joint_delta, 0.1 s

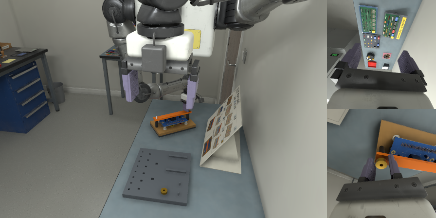R joints -3 -4 -137 87 2 -91 -104, -236 38 109, -1 0 -100, 87 -49 0, 34. L joints 110 19 -107 74 -69 85 -128, 609 89 606, 0 0 -100, 0 100 0, 94. Torso joints 749. Base. Camera 948 179 779, -84 -21 -50, -24 97 0

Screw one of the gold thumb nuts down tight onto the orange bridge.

R500500500500500500500482 B500500500
